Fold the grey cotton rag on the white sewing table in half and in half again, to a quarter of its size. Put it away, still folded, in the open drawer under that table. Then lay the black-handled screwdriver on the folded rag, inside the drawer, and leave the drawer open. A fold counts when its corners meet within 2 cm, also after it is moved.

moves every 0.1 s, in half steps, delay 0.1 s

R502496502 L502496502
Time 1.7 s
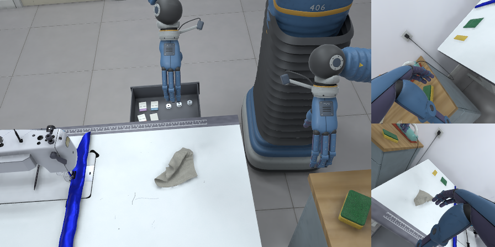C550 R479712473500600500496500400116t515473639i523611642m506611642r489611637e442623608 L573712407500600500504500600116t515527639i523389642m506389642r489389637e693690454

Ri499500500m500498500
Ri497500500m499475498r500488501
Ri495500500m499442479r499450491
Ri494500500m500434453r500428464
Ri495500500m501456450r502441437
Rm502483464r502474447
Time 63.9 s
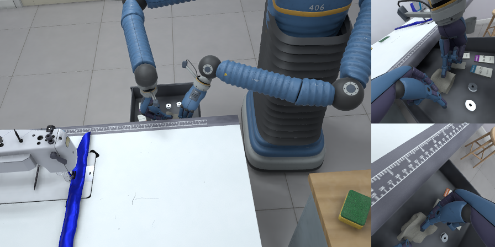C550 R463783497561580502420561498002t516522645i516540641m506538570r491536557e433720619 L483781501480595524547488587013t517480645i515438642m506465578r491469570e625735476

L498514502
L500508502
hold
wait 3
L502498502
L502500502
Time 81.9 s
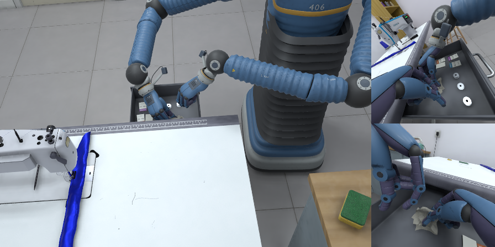C550 R471784496556583497505493400000t517532644i515555642m506535577r491532569e454747642 L488770505492598517588499547010t517476644i515438642m506466581r491469571e631725469

R493464503t498494500i500502500m500500503 L518482491
R493464503 L520480491
R494464501 L520482491
R496466501 L518484491
R496470501m500500502 L514486492
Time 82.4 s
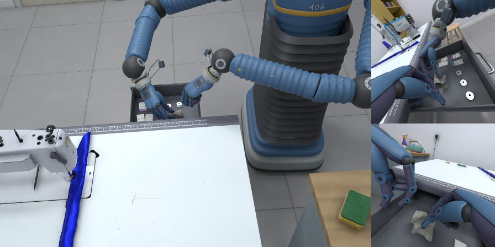C550 R469775496556583496505492400003t516527644i515557642m506535578r491531570e452745642 L492766502492598517588499547007t517473644i515438642m506465581r491469571e636723466

R498480502 L509490497
hold
R502496502
hold
L502496500
Rm500500503 L511496498498498502500
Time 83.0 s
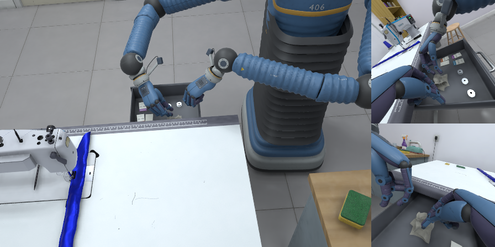C550 R468772496556583497505493400003t516527644i515557642m506534578r491531570e452744642 L494765501492598517588499547007t517473644i515438642m506465581r491469571e638723465

Rt499499499 L519494495497494504500
L528494493499490506500
Rt499498499 L534494490499490508500
L530494491499490506500e527508495
L521494494499492504500
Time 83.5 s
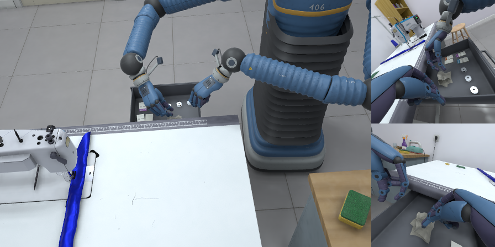C550 R468772497556583497505493400002t516529644i515557642m506534580r491531570e452744642 L500764499486598515585504553007t517473644i515438642m506465581r491469571e644725464

L510496500
hold
Rt499497499
L502496500m499500501
hold
Rm500500502 Lm500500501
R502496502500502500500t499494499i500502500 L497496504500498500500t499508498i500499500
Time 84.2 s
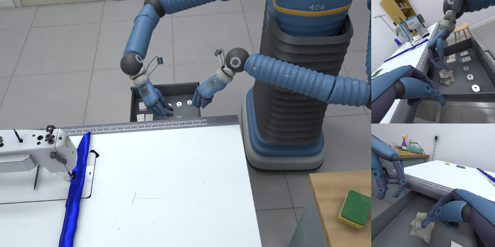C550 R468772496556583497505493400002t517529644i515557642m506534580r491531570e452744642 L501764498485598515583505555007t517473644i515438642m505465582r491469571e647725464

R502498502502504500500t499493499i500503500 L491498506502492500500t499510498i500496500
R500498502502506498500 L477500512504486499500
R497500504502506498500 L464502518505478495500
R497502504504508499500 L458504521507474495500
R497502506507512497500e499490508 L460510517507472495500
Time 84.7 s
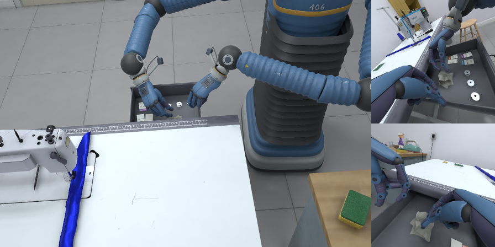C550 R468772497557582496501495400005t517527644i515560642m506534581r491531570e452744643 L495765501485598516576501565012t517476644i515434642m506465582r491469571e640727466

R497502504507514497500 L469518513507472495500
R495502505504514499500 L478526508507474495500e457518525
R497504506504512499500 L487534504507476497500t498507498e470520521
R497502504504510499500 L492536501505480497500t498507499
R498500502504508499500 L494532501504482499500
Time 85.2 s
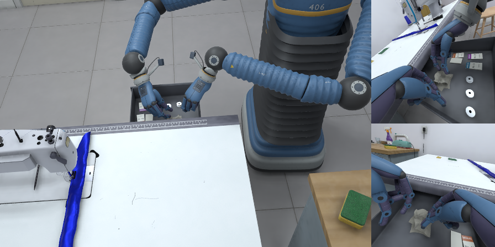C550 R467774498558581494489500401005t517527644i515560642m506534581r491531570e453742645 L488773503485597520558493581012t517477644i515434642m506465582r491469571e629732472

R500500502502506498500 L496526501504486499500
R500498502 L500516500502490498500m500500499
R502496502 L502504500500496500500
hold
hold
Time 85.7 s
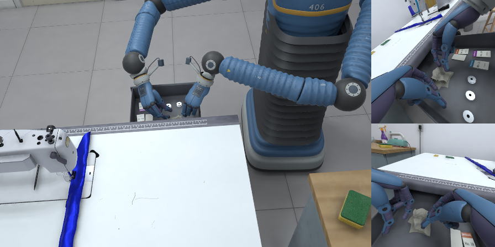C550 R466775498559581493485502401005t517527644i515560642m506534581r491531570e453742646 L487778503484597521550490586015t516479644i515434642m506466582r491469571e627736475

L502496502
R502500502 L496500499
R502508500 L489508492
R502516498 L486514489
R504518499 L486516489
R504518499 L489514492
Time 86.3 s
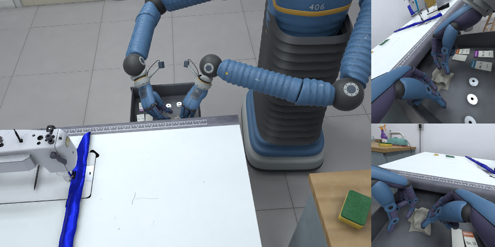C550 R466778497559581493485502401005t517527644i515560642m506534581r491531570e453743646 L485781501484597521550490586015t516479644i515434642m506466582r491469571e626737476

R504518499t498495499 L494514497
R504516501 L500510500
R504514503
R502510502m501500500 Lt499504500m501500499
R502510500t498496500
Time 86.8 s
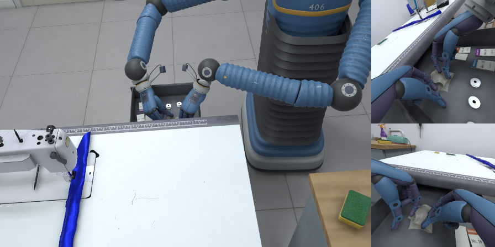C550 R467783497559581493485502401006t517526644i515560642m506534581r491531570e454745646 L484784500484597521550490586015t516480644i515434642m506466582r491469571e625738477

R502508500
Rt498497500e494494497 Lt498502500
Le492494501
Rt498498500m500501500
hold
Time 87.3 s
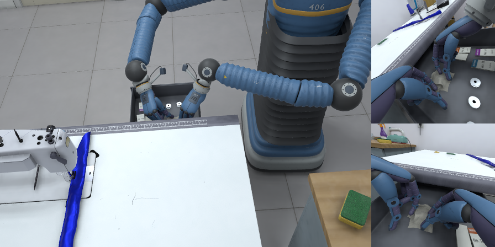C550 R467785497558581493485501401008t516524644i515560642m507534581r491531570e454744646 L484784500484597520550490586017t517482645i515434642m506467581r491469571e625738477

Rt497498500
Rt497497500 L500496502
Ri499501501 L497498504
Rt497497500 L497500504
L500500502
Rt496497499 L502500502
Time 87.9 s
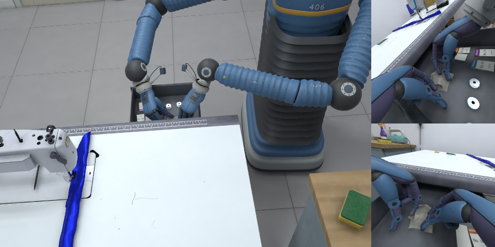C550 R467784497558581492485501401009t516523645i515560642m506533580r491531570e454744646 L483784500484597520550490586016t517482645i515435642m506467581r491469571e624738477

Rm500501500
Ri499502500 L501500506i500499501
L500500510
L499498514
L501498514i499499501
L501498514
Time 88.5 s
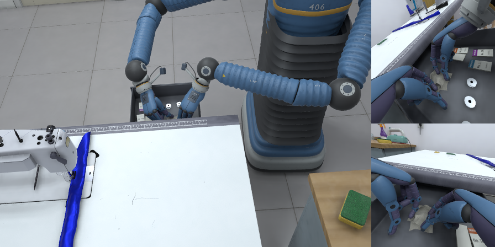C550 R467785497558581493485501401009t515523644i515560642m506534580r491531570e454744646 L483784502484597520550490586016t517482645i515434642m506467581r491469571e624738478

L499498514
L499498514
L499498514
L498498514
Rt496497500 L495498515
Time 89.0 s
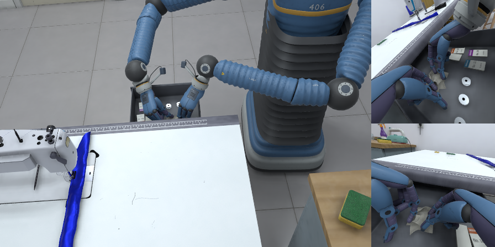C550 R467785497559581493485501401009t515523644i515560642m506534580r491531570e454744646 L482784505484597520550491586017t517482645i514433643m506467581r491469571e623739479

L494498513i501500500
L492496509
L493496505i501501500
Ri500502501 Li500501500
hold
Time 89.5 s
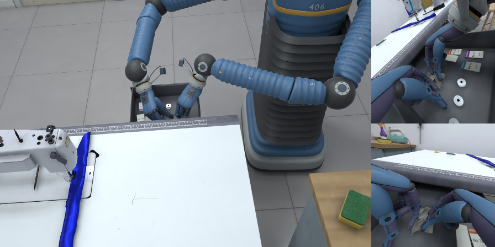C550 R467785497559581493485501401009t515522645i515560642m506533580r491531570e454744646 L480784507484597520550490586017t517482645i515434643m506467581r491469571e620739480

Ri500503501
hold
R500490502 Le495510507
R500478502t496498499i499502501 L502498502e496520513
R500468498t498499499 Le496518513
R499464494496498501500t500500499i500498500
R502468490489496504500t501500500i500498499
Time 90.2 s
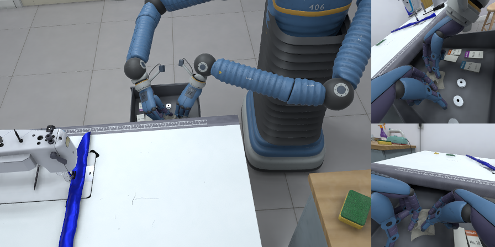C550 R466780496558581493486501401010t514523644i515563643m506534580r491531570e453743645 L480784507484596521550490586016t517482645i515434643m506467581r491469571e620741481

R502472486483494505500 L502498500i500501499
R504478487483494503500i500499499
R504484491487496502500
R503488494493498503500 Li500499500
R502492498498498502500m500501501
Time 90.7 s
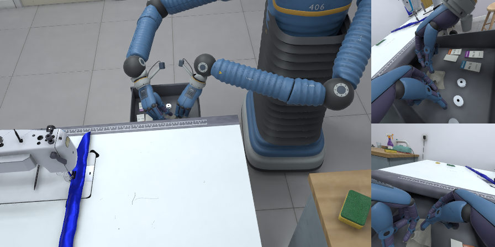C550 R466775493556581485490489401009t516524644i515561642m506534580r491531570e455747644 L480784507484597521550490586016t517482645i515435642m506467581r491469571e620742482

Rt499499499 Li500499501
hold
Rt499498499
R504498503498500500500
R510506500496500499500m500500501
R517512495494500497500
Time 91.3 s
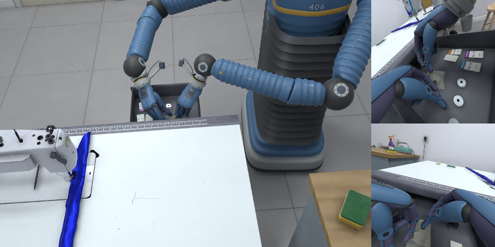C550 R467775493556581485491488401007t516526644i515561642m506534581r491531570e455747644 L480784507484597520550490586016t517482645i515435642m506467581r491469571e620741482

R519516493492500497500
R519516493492500497500 Li499499500
R517514495494500497500
R513512498t499496498m500501501
R510510500t499496499
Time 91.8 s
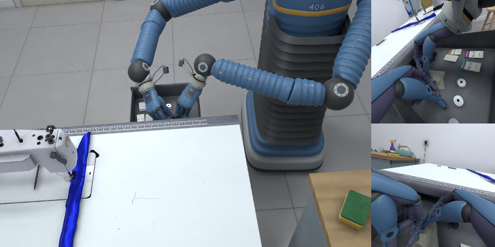C550 R471780491559579481491483402007t516526644i515561642m506534581r491531570e459753644 L480784507484597520550490586016t517482645i515434642m506467581r491469571e620741482

R510510500t499496499m500500501 Li500499500
R508510499
R508508499
Rm500501500
Rt498496500m500500499
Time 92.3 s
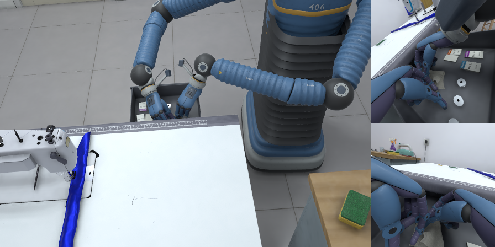C550 R473784490559579480490483402006t517526644i515561642m506534581r491531570e460754644 L480784507484597520550490586016t517482645i515434642m506467581r491469571e620741482

Rt497495500
Rt497495500
Rt497496500
Rt497496500
R502498500 L502498502i501499501
L502500502
Rt497496499 L502502502
hold
Rt496496499 L501502504502500498500
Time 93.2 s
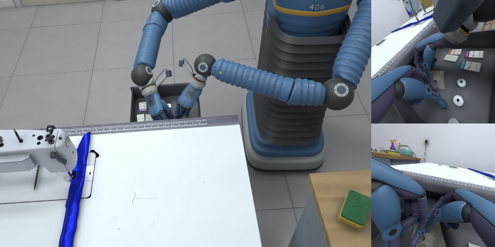C550 R473784490559579480490483402010t516522644i515561642m506534580r491531570e460754644 L480784507484597520550491586016t517482645i516435642m506467581r491469571e620742482

L499500506504502499500i499498501
L498500510504502499500
L498500510504502499500
L498500512505502497500i499497501
L498500512505502497500i500497500
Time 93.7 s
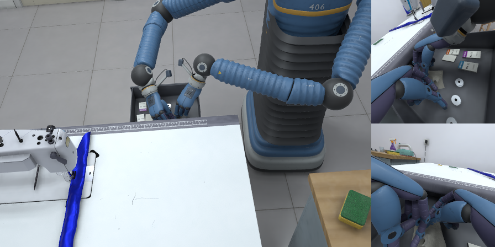C550 R473784490559579480490483402010t515522644i515561642m506534580r491531570e460754644 L480784509485596523551488585016t517482645i515434642m506467581r491469571e620742482

L498500512504502499500i500498500
L498500512506502499500
Rt496498499 L498498512506502499500
L498498512504502499500i500501501
L500498510504502499500i500502501
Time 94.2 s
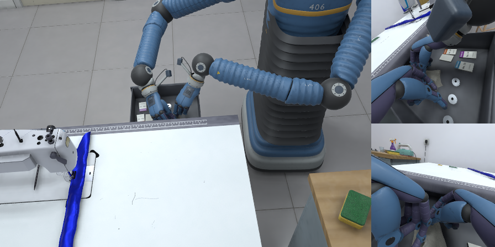C550 R473784490559579481490483402011t515521644i515561642m506534580r491531570e460754644 L479784511486595527552484584018t517482645i514431642m506467581r491469571e619742483

L501500508i501503501
Li501505500
Rt495499499
Li501506499
R502496500 L501500506
R502488502 L501488504i501506499
R500478502 L504474503
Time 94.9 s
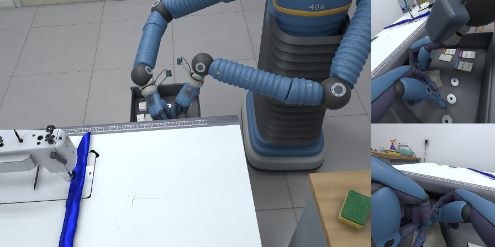C550 R473783490559579481490483402010t514522644i515561642m506534580r491531570e459754644 L479784511487595528552483584017t517482645i515433643m506467581r491469571e618743483

R497468504t497498500 L508468499500504500500i500500499
R493466507t500499500 L511468496498508502500i499497500
R484468509503500505500t501500500 L516464493493516503500
R474472510506500509500 L522460492489524504500
R468474510508500512500 L528458489489530506500e528470468
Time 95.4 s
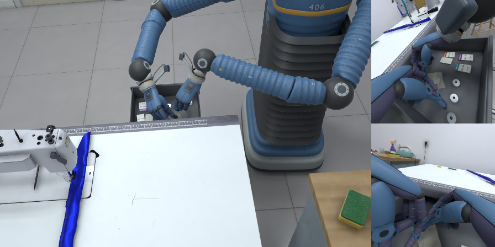C550 R471777491558580481491483402009t515523644i515561642m506534580r491531570e458752644 L481777510488596527558485580016t517482645i515435642m506467581r491469571e620740481

R465476512508502512500e480468500 L530458489489532506500
R470478511506502511500e484472501 L537462486489532506500
R478482510504500509500t500499499m500501501 L543466485490530508500
R489488506 L552476483490526508500
L554482481492524509500t498502499
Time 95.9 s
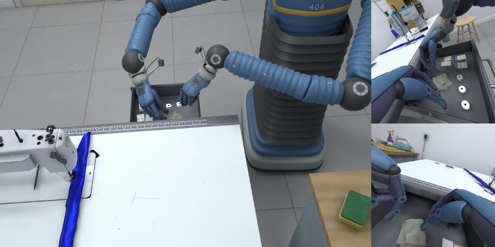C550 R462772494550586486491489401009t516524644i515561642m506534580r491531570e454744645 L490767506488597519579497562016t517482645i515434642m506467581r491469571e632733472

L546488484495518507500
Rm500500501 L534490490497512504500m500499500
L517492497498508502500
L506496499
hold
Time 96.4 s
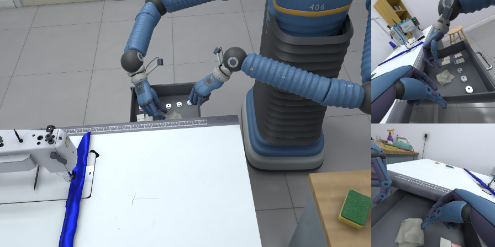C550 R462772494549586486491489401007t516526644i515561642m506534581r491531570e453744645 L499765502486598516587504549016t517481644i515434642m506466582r491469571e645732467

R502496502
hold
R505498505501494504500
R508500510500486510500
R514504515501474514500 Lt499503499
R519506520501466518500
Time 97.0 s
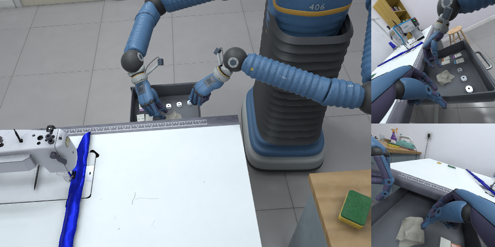C550 R462773495547588489497489401007t516526644i515561642m506534581r491531570e453743645 L499765502486598516587504549016t516481644i515434642m506466582r491469571e645732467

R520508522502460523500
R522508524502458525500
R524506525502458525500e476468486 L502496500
R524508525502458525500t499497498
R521508520502462521500
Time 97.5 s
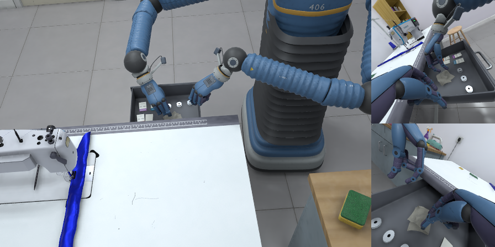C550 R466776502529596504533493406007t516526644i515561642m506534581r491531570e448737642 L499765502486598516587504549016t517480644i515434642m506466582r491469571e645732467

R516508515501470516500
R512508512500482510500m500500501
R510510510501490506500
R509512508 Lm500499500
R509516508
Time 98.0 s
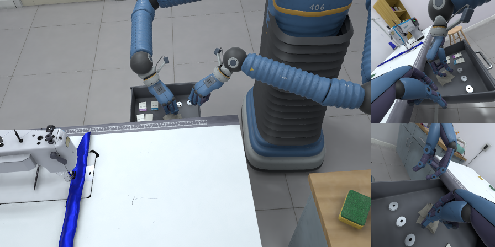C550 R469780506514598510555500416004t517528644i515561642m506534581r491531570e445733640 L499765502486598516587504549016t517480644i515434642m506466582r491469571e645732467

R509516508 Lt499503498
R507514505t499494499
R504508503
Rt498494499
hold
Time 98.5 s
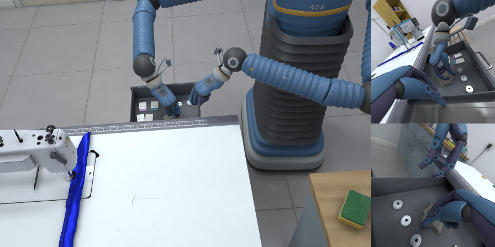C550 R471784507514598510555501417006t517527644i515561642m506534581r491531570e446734641 L499765502486598516587504549013t517478644i515434642m506465582r491469571e645732467

Rm501500500
Rt498496500i500499500m501500499
R502500502500502502500
R504502503499504504500
Ri500499501
hold
Ri500500501
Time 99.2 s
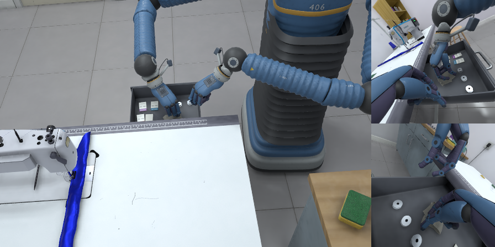C550 R471784507513599509554501416008t516524644i515560642m507534581r491531570e447734642 L499765502486598516587504549013t517477644i515434642m506465582r491469571e645732467

Ri500501501
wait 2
R502502500t499504500i500497500
R504500499t499505500i500495500
R504500499t499505500
R504500499t498504499i499496500
R504500499t498504499i499496500
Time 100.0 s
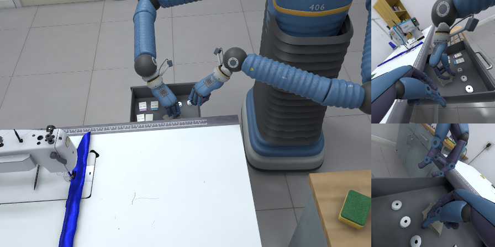C550 R471784506513599509554501416002t517527644i516555642m507534580r491531570e446734641 L499765502486598516587504549013t517477644i515434642m506465582r491469571e645732467

R504500499t499505499i500496500
R504500499t498505500i500496501
R504500499t498505500i500496501
R502502498t498505499i500496500
R502502500i500495500
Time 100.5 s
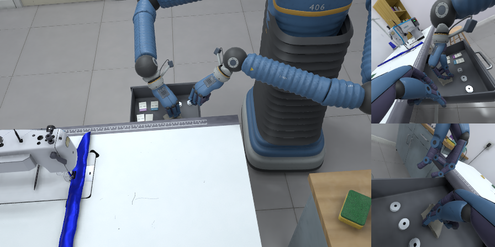C550 R472784505513599509554501416000t516532644i515548642m507535580r491531570e446734640 L499765502486598516587504549013t517477644i515434642m506465582r491469571e645732467

hold
Rt499505499i500501500
hold
R502490502t498499500i500506500m500499500
R502480502t498494500i500510500
R498472500500502498500t498491501i500511500
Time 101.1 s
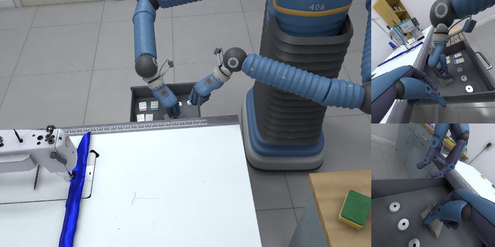C550 R472784505513599509554501416000t517534644i515549642m507535580r491531570e446734640 L499765502486598516587504549013t517477644i515434642m506465582r491469571e645732467

R494470499499506496500t499494500i500506500
R489472496499512492500t499497500i500501500
R479472490502518486500
R477474490503520484500
R481480493502516488500
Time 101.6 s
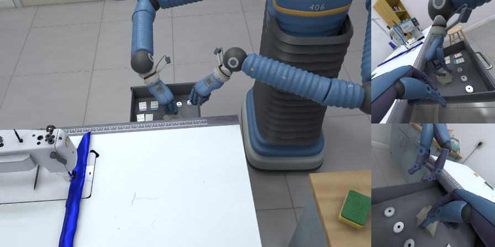C550 R469778504520598509546498411004t516527644i515557642m507534580r491531570e446735640 L499765502486598516587504549013t517477644i515434642m506465582r491469571e645732467

R491486496501510492500m500500501
Rt499499499 Lt498506499
hold
hold
hold
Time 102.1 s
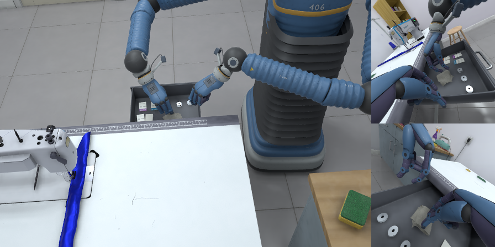C550 R467775502527596508539497408002t517528644i515557642m507534581r491531570e447736640 L499765502486598516587504549015t517479644i515434642m506465582r491469571e645732467

R500498500498504498500 L493498505502494500500
R500498498497510493500m499500501 L482500511504488499500
R501500494496516487500 L469502517505480495500
R504500491495522481500e518524511 L460504519507474493500
R504502491496526479500 L455506522509470496500
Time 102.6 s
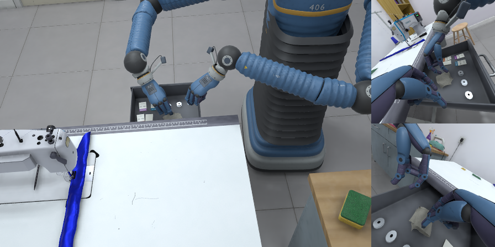C550 R467776501534594503530492405002t517529644i516557642m506534581r491531570e449739641 L494766505486597518581500558015t517480644i515434642m506465582r491469571e639733469

R504502491494526479500 L456510520509468496500
R504502489494526479500 L462522518507468495500
R506502489494526477500 L469532515507470495500e449518534
R506502491494526479500 L476538512507472497500e458522531
R503502492495524481500 L479540513507474497500e464526532
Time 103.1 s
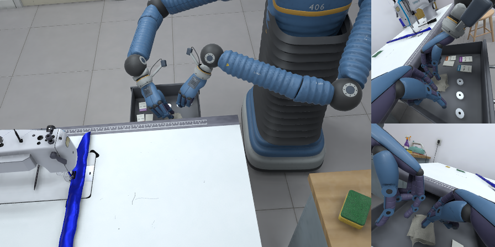C550 R469776497552585489504484401002t516529644i516557642m506534581r491531570e456747645 L484772509485596522561491578015t517480644i515434642m506465582r491469571e625738477

R503502494497518485500 L486534508504478499500e470524529
R503500496497512491500 L489526506502482498500t499504498e477518524
R504498499499506496500m501500500 L495522503e485514518
L497520504500496500500e492510511
L500516502
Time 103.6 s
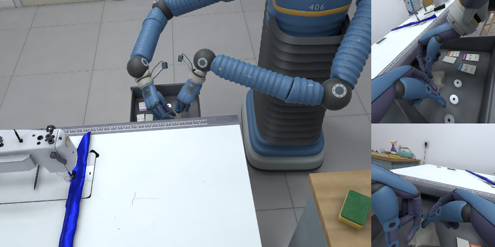C550 R470777495558579480491482402002t517529644i516557642m506534581r491531570e461753648 L480781510483596523548488587013t517478644i515434642m506465582r491469571e619743483

R502496502 L502514502
L502508502
Rm500500501 Lt498506499
hold
hold
hold
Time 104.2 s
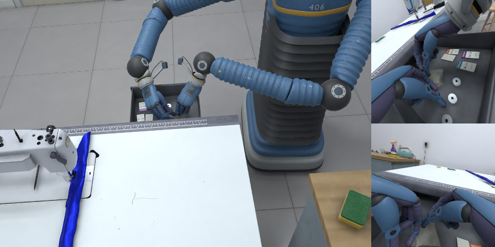C550 R470777495558579480491482402002t517529644i515557642m506534582r491531570e461753648 L480784511483596523548488587015t516480644i515434642m506465582r491469571e619745484

L502498502m500500499
L502500502t498504500
L502502502
L502504502
Rt499497498
Lt499501500i500499501
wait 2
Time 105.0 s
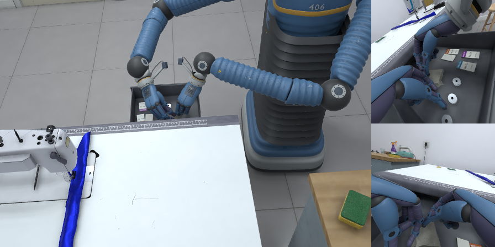C550 R470777495558579480491482402000t517531644i515557642m506534582r491531570e461753648 L480784511483596522548488587017t516482645i515435642m506466581r491469571e620745484

R506504503
R511514504m500500501
R515518505 Li500498501
R513516504t498493499
R511514504t498492499
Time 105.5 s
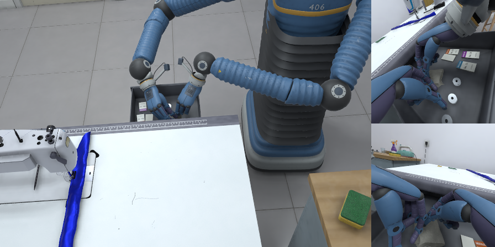C550 R472781496558579480491482402000t517532644i515557642m506535582r491531570e462754649 L480784511483596522548488587017t516482645i515435642m506466581r491469571e620745484

R508512501t498490499
R506508499t498490499 Li500497502
R505504497t497491499m500500499
R503500494t498495499
R503498492
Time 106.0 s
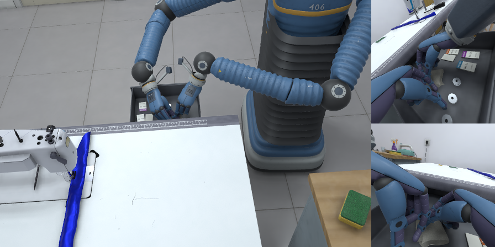C550 R473784495558579480491482402003t516527644i516557642m506534582r491531570e463755649 L480784511483596522548488587017t516482645i515435642m506466581r491469571e620745484

R504498491 Li500496501
R504498491t497495500
R504498491m500500499 L502502502i499496501
R504498491
Rt498500500 Li499495502
